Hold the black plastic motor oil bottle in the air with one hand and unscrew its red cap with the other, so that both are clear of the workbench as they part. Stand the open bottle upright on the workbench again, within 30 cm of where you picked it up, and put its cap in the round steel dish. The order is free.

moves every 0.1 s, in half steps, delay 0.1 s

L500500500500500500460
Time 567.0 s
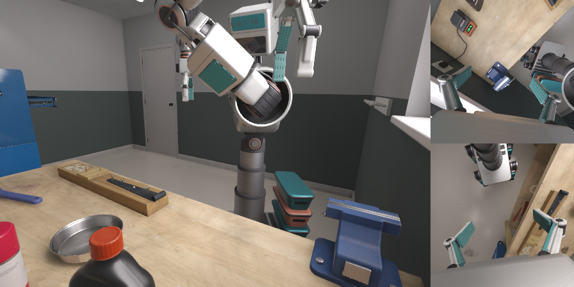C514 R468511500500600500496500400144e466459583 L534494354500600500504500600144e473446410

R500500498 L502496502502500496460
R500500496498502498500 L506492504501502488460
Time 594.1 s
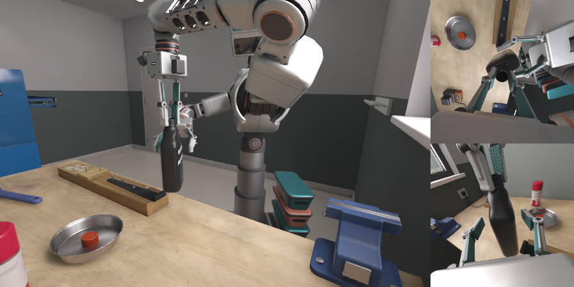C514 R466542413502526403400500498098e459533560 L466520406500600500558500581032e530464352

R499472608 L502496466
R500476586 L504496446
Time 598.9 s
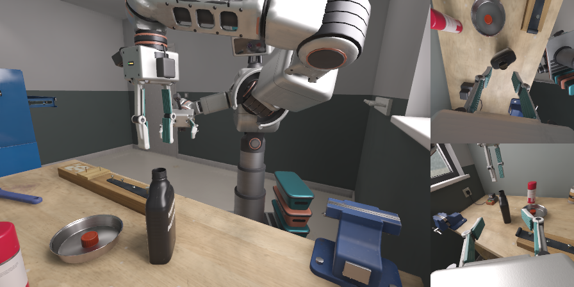C514 R466537435502526403400500498098e457530581 L467525364500600500558500581054e548476346

hold
hold
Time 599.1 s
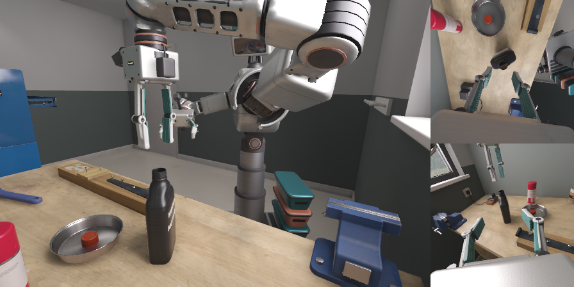C514 R466537435502526403400500498098e457530581 L467524364500600500558500581054e548476347

hold
hold
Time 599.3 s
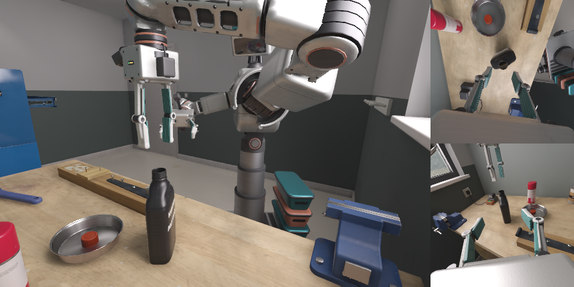C514 R466537435502526403400500498098e457530581 L467524364500600500558500581054e548476347

hold
hold
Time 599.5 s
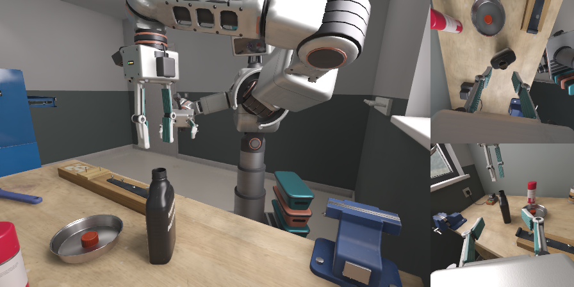C514 R466537435502526403400500498098e456530581 L467524364500600500558500581054e548476347

hold
hold
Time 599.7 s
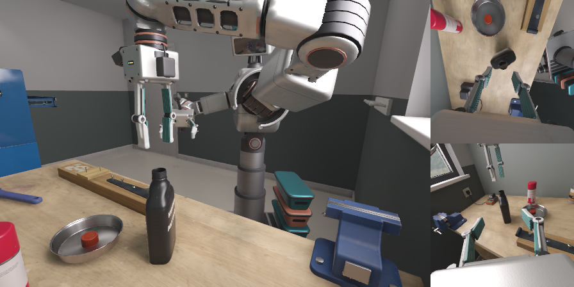C514 R466537435502526403400500498098e456530581 L467524364500600500558500581054e548476347

done
